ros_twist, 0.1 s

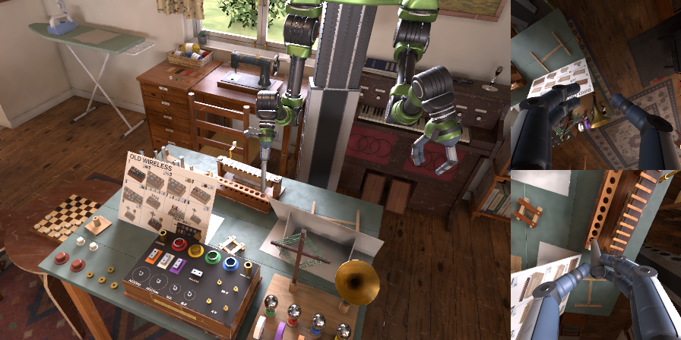R 392 -344 293, -7 0 -100, -100 2 7, 11, tips 0 -15 145, 12 14 146, -12 13 147. L 693 124 531, 1 5 -100, 80 60 4, 44, tips 0 31 145, 12 -31 147, -12 -30 147. Base. Camera 1479 -376 1133, -77 0 -64, -3 100 3

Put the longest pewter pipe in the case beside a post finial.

right_twist: {linear: {x: 0.000, y: 0.000, z: 0.000}, angular: {x: 0.00, y: 0.00, z: 0.00}}
right_gripper: {position: 0.000}
right_thumb: {thumb_x: 0.000, thumb_y: 0.000, thumb_z: 0.000}
right_index: {index_x: 0.000, index_y: 0.000, index_z: 0.000}
right_middle: {middle_x: 0.000, middle_y: 0.000, middle_z: 0.000}
left_twist: {linear: {x: 0.000, y: 0.000, z: 0.000}, angular: {x: 0.00, y: 0.00, z: 0.00}}
left_gripper: {position: 0.044}
left_thumb: {thumb_x: 0.000, thumb_y: 0.000, thumb_z: 0.000}
left_index: {index_x: 0.000, index_y: 0.000, index_z: 0.000}
left_middle: {middle_x: 0.000, middle_y: 0.000, middle_z: 0.000}
cmd_vel: {linear: {x: 0.000, y: 0.000}, angular: {z: 0.00}}
